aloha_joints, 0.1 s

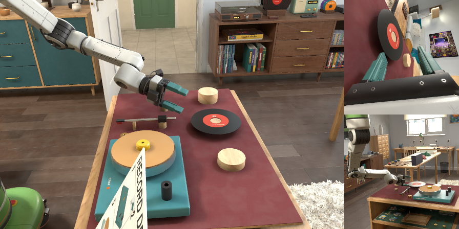R joints -63 44 99 82 -10 -5 59, 935 -48 97, 87 -40 -28, 21 -20 96, 69. Torso joints 557. Base. Camera 869 -948 562, 3 87 -50, 100 -5 -3
[-1.097, 0.775, 1.726, 1.434, -0.174, -0.093, 1.036, 0.74, 0.557, 0.000, 0.000, 0.000]

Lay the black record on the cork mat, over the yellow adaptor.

[-1.047, 0.735, 1.674, 1.301, -0.167, 0.025, 0.984, 0.74, 0.558, 0.000, 0.000, 0.000]
